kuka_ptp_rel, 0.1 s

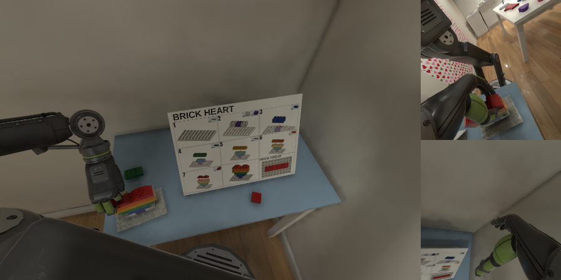R joints 109 17 -59 64 -118 104 -141, 585 -109 551, -1 0 -100, 100 0 -1, 96, tips 15 -12 123, 21 106 124, 4 106 125, -13 107 122, -28 104 102. L joints 40 85 -64 124 108 -89 -107, 194 333 134, -7 8 -99, 81 59 -1, 27, tips 15 -25 124, 23 -67 125, 6 -68 125, -10 -43 56, -22 -42 51. Torso joints 472. Base. Camera 94 21 652, 58 15 -80, 25 -97 0

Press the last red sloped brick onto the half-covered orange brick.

R: PTP_REL {A1 0.00, A2 0.02, A3 0.01, A4 0.05, A5 0.01, A6 0.02, A7 0.02}
L: PTP_REL {A1 -0.21, A2 -0.18, A3 -0.15, A4 -0.20, A5 -0.28, A6 0.23, A7 -0.13}
L: GRIP(12.6)
